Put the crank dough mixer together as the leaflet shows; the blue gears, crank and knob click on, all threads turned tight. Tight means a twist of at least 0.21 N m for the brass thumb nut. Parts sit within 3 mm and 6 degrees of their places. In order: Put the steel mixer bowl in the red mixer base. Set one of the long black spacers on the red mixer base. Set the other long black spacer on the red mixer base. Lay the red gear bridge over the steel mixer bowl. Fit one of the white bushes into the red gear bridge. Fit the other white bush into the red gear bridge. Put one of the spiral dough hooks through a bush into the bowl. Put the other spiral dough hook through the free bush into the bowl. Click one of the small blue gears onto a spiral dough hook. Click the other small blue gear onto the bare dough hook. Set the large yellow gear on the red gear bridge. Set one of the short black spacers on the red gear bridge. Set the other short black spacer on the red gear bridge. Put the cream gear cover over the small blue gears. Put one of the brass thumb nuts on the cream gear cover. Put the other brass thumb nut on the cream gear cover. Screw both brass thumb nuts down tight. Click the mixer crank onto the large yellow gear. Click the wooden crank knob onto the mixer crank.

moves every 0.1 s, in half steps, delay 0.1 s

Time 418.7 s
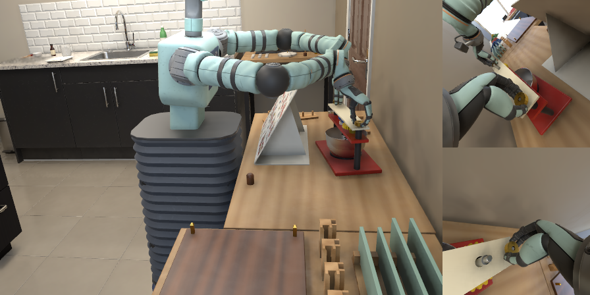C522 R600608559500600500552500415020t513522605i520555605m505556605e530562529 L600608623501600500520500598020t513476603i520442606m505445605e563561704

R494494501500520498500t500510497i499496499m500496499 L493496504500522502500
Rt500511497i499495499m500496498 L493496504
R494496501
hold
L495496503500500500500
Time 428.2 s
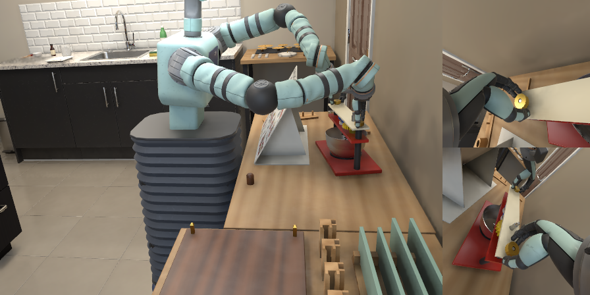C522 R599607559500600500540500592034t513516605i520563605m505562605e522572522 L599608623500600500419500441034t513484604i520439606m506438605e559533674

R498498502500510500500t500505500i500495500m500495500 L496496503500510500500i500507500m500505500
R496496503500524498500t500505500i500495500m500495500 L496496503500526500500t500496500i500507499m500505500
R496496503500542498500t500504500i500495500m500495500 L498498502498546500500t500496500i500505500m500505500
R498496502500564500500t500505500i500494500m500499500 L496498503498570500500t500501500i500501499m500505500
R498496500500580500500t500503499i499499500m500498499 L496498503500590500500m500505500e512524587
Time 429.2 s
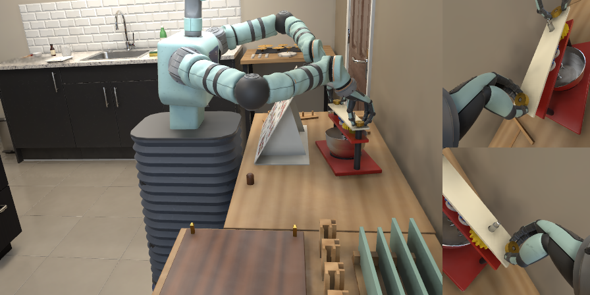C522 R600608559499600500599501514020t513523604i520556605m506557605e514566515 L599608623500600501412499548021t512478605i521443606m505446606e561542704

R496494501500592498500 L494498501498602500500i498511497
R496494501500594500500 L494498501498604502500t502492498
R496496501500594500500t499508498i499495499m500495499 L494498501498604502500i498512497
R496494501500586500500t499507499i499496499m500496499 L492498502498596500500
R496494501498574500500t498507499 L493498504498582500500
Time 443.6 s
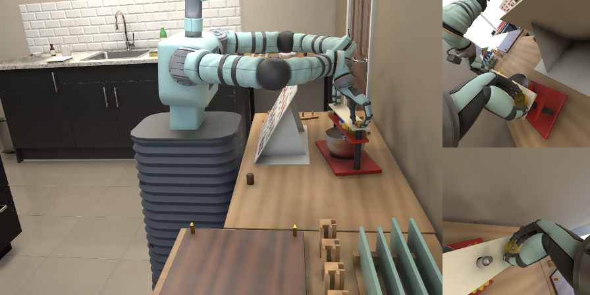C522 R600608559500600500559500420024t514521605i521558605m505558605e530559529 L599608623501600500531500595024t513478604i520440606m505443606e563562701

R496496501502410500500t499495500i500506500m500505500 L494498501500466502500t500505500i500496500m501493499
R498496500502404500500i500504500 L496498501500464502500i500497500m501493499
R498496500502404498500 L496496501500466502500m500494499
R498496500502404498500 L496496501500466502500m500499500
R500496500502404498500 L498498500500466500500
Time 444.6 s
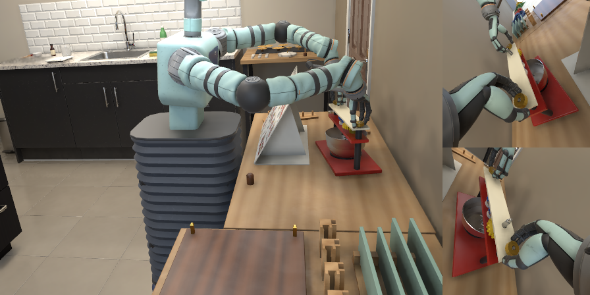C522 R599608558499600500569500573034t513516605i521563605m505563605e516569516 L599608623500600500469500595035t513484604i520437606m506436605e561553710

R498496502500448498500 L496496501500482500500
R498496502500468500500 L496496501500490500500
R496496503500486500500
R496496503
hold
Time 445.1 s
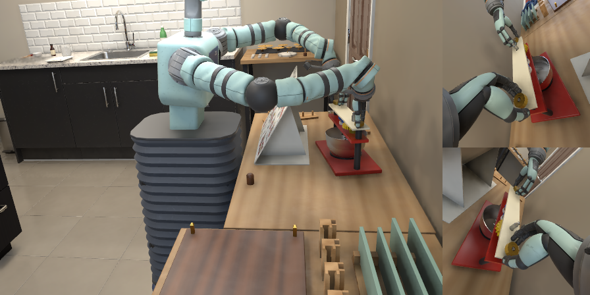C522 R599608559500600500539500592034t513516605i521563605m505563605e522571522 L599608623500600500457500590035t513484604i520437606m506436605e561550710

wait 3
Rt500506500i499494500m500495500
R498496502500504500500
R498496500500506500500m500495500
R496498501500510500500t499505500i500494500m500495500
R496498503500524500500t499504500i500499500m500495500
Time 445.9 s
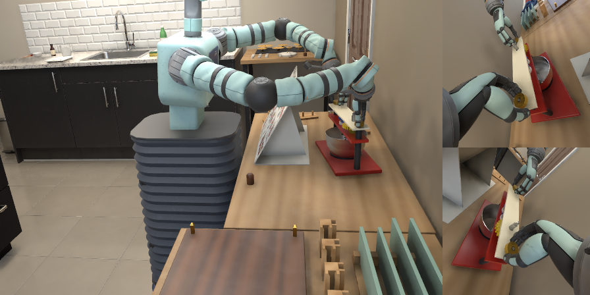C522 R600608559500600500542500591025t513521605i520558606m505559605e521571521 L599608623500600500458500591035t513484604i520437606m506436605e561550710

R498496500500542500500t500501500i500499500m500499500
R498496500500562498500t501506499i500498499m500498499
R496498501500580498500t502510497i499495498m500496497
R496496501500588500500t503511497i499494498
R496496503500592500500t503511497i499493498m500494498
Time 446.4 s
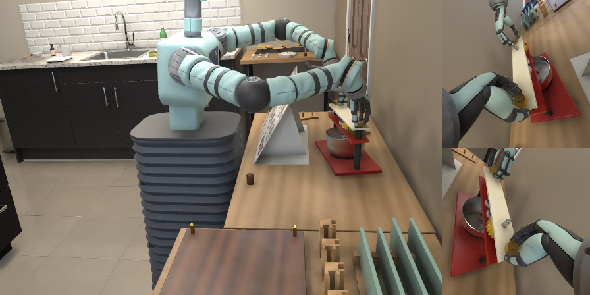C522 R600608558500600499579500561021t511523605i520557605m505557605e515568515 L599608623500600500458500591035t513484604i520437606m506436605e561550710

R497496505500594500500i499492499
R499494504500596500500
R498496502500596500500i499492498
R498496502500596500500
R498496502498596500500
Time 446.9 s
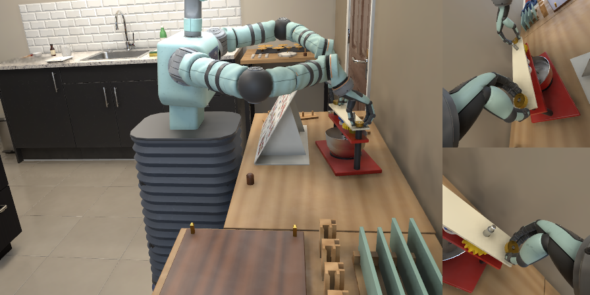C522 R599608559500600501597500477020t512524604i520556606m505556605e518562517 L599608623500600501458500591035t513484604i520437606m506436605e561550710

R498496502498594500500t506511497
R496494501496586501500
R494494499496572501500
R493494497498552500500
R496494499500532500500
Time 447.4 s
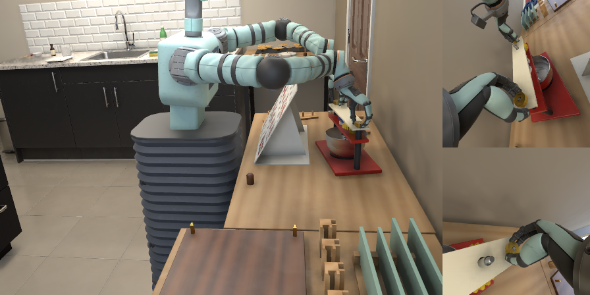C522 R600608559500600500550500414020t511523604i521555605m506557605e530557530 L599608623500600500458500591035t513484604i520437606m506436605e561549710

R498496500500516500500
Rt507511498
hold
hold
R498496500500496502500t504506498i499497499m500498499
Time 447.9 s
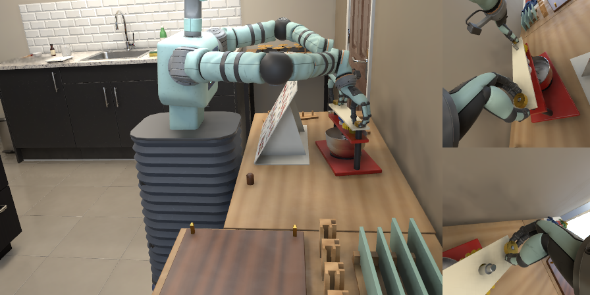C522 R599608559500600500537500407020t511523604i521555605m505555605e533556533 L599608623500600500458500591035t513484604i520437606m506436605e561550710

R498496502500490500500t500500499i500499500m500499500
R498496502500476500500t500499500i500501500m500501500
R498496500500460500500t500498500i500502500m500502500
R496496501500442500500t500498500i500502500m500503500
R496498501500428500500t500497500i500503500m500503500
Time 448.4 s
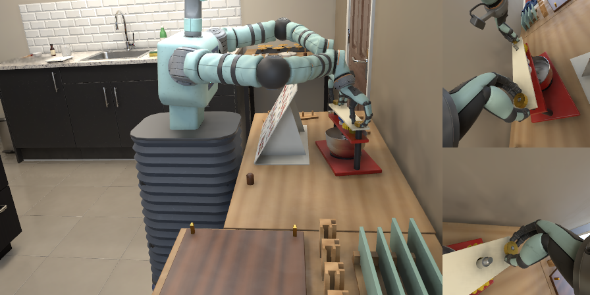C522 R600608559500600500558500419024t511521604i521557605m505557605e530558529 L599608623500600500458500591035t513484604i520437606m506436605e561550710

R496498501500426500500t501495500i500506500m500506500
R498496500500434500500i499505500
R498496500500454500500t502497500i499503500m500503500
R498496500500472500500
R498498502500486500500
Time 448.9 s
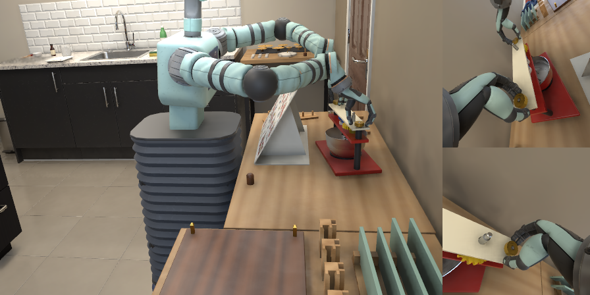C522 R599608559500600499593500463034t512516604i520563605m506563605e520562519 L599608623500600500458500591035t513484604i520437606m506436605e561550710

hold
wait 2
Rt500505500i500495500m500495500 Lt500496500i500507499m500505500
hold
Rt500505500i500495500m500495500 Li500506500m500505500
Rt500504500i500495500m500495500 Lt500497500i499500500m500505500
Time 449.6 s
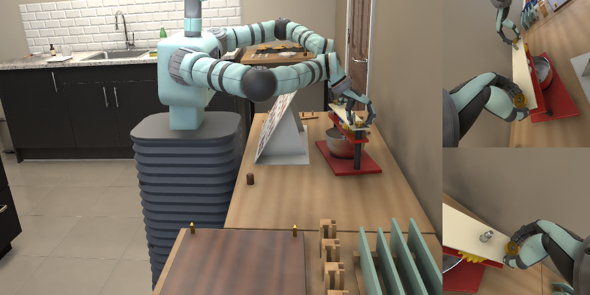C522 R600608559500600499594500466028t513519604i520560605m505560605e519563518 L599608623500600500458500591029t513481604i520441605m506440605e561550710

Rt500504500i500495500m500495500 Lm500505500
Rt500499500i500495500m500495500 Lt500497501m499500500
Rt500504499i499497499m500498499 Lt500497501m500499500
R496496503500502500500t501513496i499494498m500494497 L496498503500502500500t499497500
R496496503500514500500t502523492i498490496m499491495 L496496503500512500500t499495500
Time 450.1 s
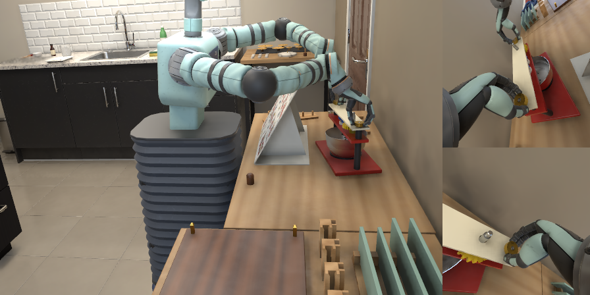C522 R600608559500600500594500466022t513521604i520556606m506556605e520563518 L599608623500600500458500591025t513478605i520441605m505441606e561550710

R496496503500526498500t503523492i498489496m499489495 L498496502498526500500t500492498i500504499m500505498
R499496504500534498500t503523492i498488496 L498498502498536500500t501484495i499509498m499510497
R501494504500542500500t503522493m500488496 L498498502500542500500t502477491i499513497m499513495
R498494502500546500500 L498496500500546498500
R498496500500548500500t505521493i499490497m500487495 L498496500500548498500t500478491i499513496m500512495
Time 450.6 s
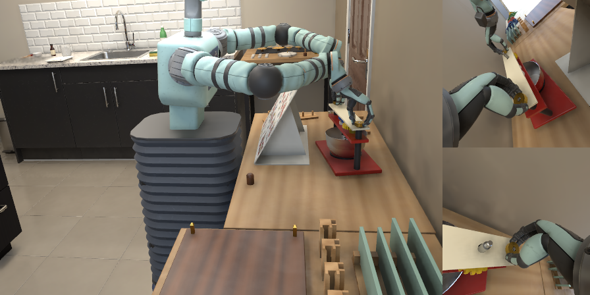C522 R600608559500600500580500440019t510524604i520554605m506557605e524562522 L599608623500600500486500599019t515474604i520442605m505443605e562555710

R498496498500550500500 L498496500500548500500i499512497
R496496499500550500500t508521492m498486494 L498496500500548500500t497482493i498511497m500510496
R496496499500550500500 L496496499500550500500t496486495i498508498m500509497
R495496497498548500500t511521493i498493498m498484494 L496496499500546500500t496485495i498509498
R495494497498530500500 L496496501500528498500t496485495
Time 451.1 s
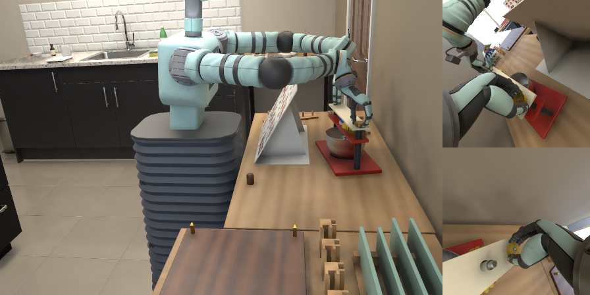C522 R601608559500600500545500411017t506525603i521552604m505557605e531558531 L599608623499600500532501595019t516475604i519442605m505444605e563562702

Rt514521493 Lt496484494
Rt515522492i497491497 Lt496482493i499511497m500510496
Lt496479492i499511497m500511496
Rt510517495i498492498m498491496 Lt497483494i499509497m500508497
R496496501t503506499i499497499m499497499 L496496501t499494498i500503499m500503499
R494496499502500500500t499500500i500501500m500501500 L496496501502498500500t500501500i500499500m500499500
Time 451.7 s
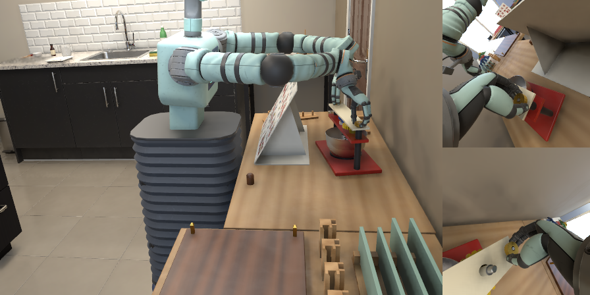C522 R600608559500600499537499407018t508523604i521554605m506555605e533557534 L599608623500600499539500592019t516475604i519443605m504444605e563563699

R494496501502496500500t500499500i500501500m501502500 L496496501502496500500t500501500i500498500m500498500e502492498
R496496501500490500500t500498500i500502500m501502500 L496496503500490500500t500502500i500498500m500498500e501492504
R496496501500478500500t500498500i500502500m501502500 L496496503500478500500t500502500i500497500m500498500
R496496503500462500500t501494500i500505500m500505500 L496498501500462500500t499507500i500494500m500494500
R496498501500442500500t503493500i499507500m499506500 L496498501500442500500t498507500m501494500
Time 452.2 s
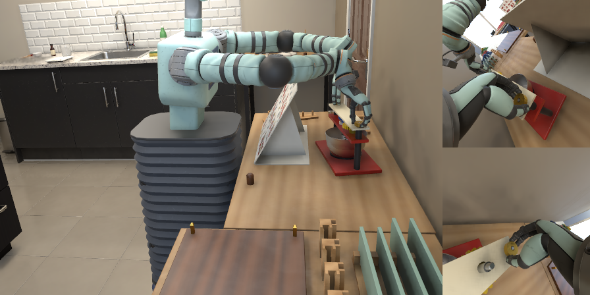C522 R600607559500600500546500411023t508521604i521557605m507558605e531558531 L599608623500600500530500595025t516478604i520441605m504441605e563561701

R498498500500426500500t504495501 L498496502500426500500i500497500m501496500
R498498500500426500500 L498496500500426498500t498503500m501499500
R498496498500434500500t502499500 L496496501498436498500
R498496498500454500500t502500500 L496496501498454500500e498462500
R498498500502472498500 L498498500500472500500
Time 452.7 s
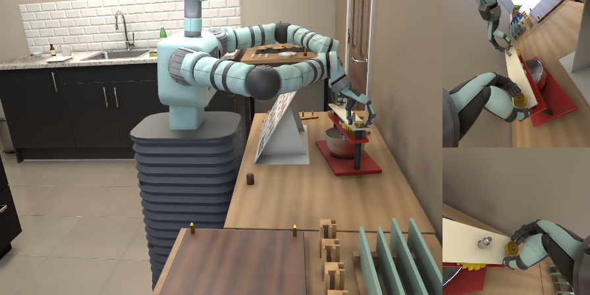C522 R599608559499600499589500454036t511515605i520564605m506564605e522563520 L599608623501600500470500595036t514484604i520436605m505436605e561552711

R498498502502486500500 L500498502500486500500
R498496502500496500500 Lt499500500
hold
hold
L496496501
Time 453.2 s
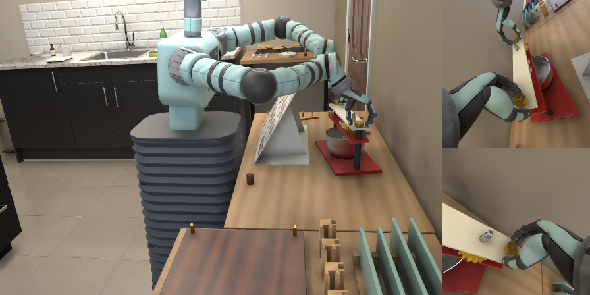C522 R600608559500600500594500466036t513515605i520564605m506564605e519564518 L599608623500600500457500590036t513485604i520436605m505436605e561548710

hold
Rt500505500i500494500m500495500 Lt500495500i500505500m500505500
hold
Rt500505500m500495500 Lm500505500
Rt500505500i500494500m500495500 Lt500496500i500505500m500505500
Rt500504500i500494500m500495500 Lt500496500m500505500
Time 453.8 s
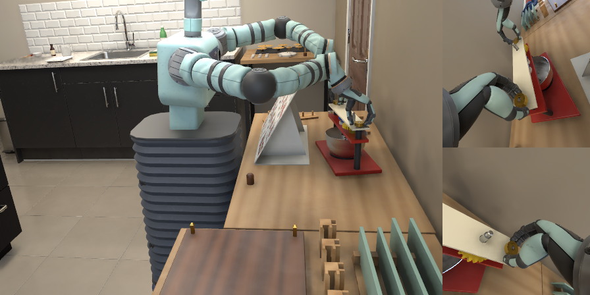C522 R600608559500600500594500466027t513519605i520558605m506559605e519564518 L599608623500600500457500590028t513481604i520440605m505441605e561548710

Rt500504500i500494500m500495500 Li500502500m500502500
Rt500504499i499497499m500498499 Lt500496500i500499500m500499500
Rt501514496i498493497m499494497 Lt500495499i500503499m500503499
R496498503500508500500t502522492i498489496m499490495 L496498503500508500500t501487496i499508498m500508497
R498496502500520500500t502524491i498487496m499489495 L498498500500520500500t502479492i499513496m500513495
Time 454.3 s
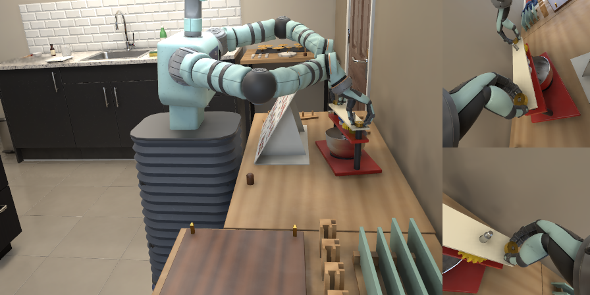C522 R600608559500600500594500465021t513523604i520556605m505556605e519564518 L599608623500600500458500591023t513477605i520442605m505442606e561548710

R498496502500530500500i498487496m500488495 L498498500500530500500t502478492i498513496m500513495
R498496502500538500500 L498496502500538500500i498513496
R498496502500544500500 L496496501500544500500t501485495i499510498m499508497
R498496500500548500500t505522492 L496496501500548500500t501484495m499508497
R496496501498550500500 L494496501500550500500t500482494i499513497m500509497
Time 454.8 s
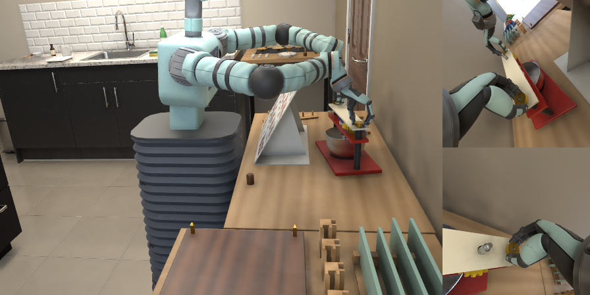C522 R600608559500600500580500440018t510524604i520553605m506556605e524563523 L600608623500600500486500599019t514475604i519443605m505446605e562555709

R496496499498550500500 L494496501500550500500t499480492i498515495m500509496
R495496497500550500500t509523492i498491497m498486495 L492496502500550500500
R493496497500550500500 L492496500500550500500
R491494496500540500500t513523492i498493498m498485494 L492496502500540500500t498481493
hold
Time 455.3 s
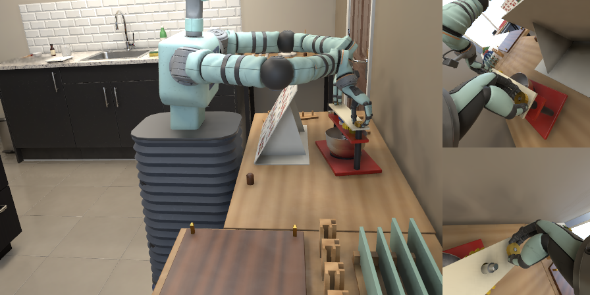C522 R601608560500600500542500409017t505524603i521551604m505558606e532559532 L600608623500600499535501594018t515474604i519442605m504447604e563561701

Rt515523492 L490496502
L490496502502502498500
Rt517523491i497492497
Lt496480493m501508497
Rt509512497i498496498m499492497 L491496504502500500500t498490497i500508498m501504499
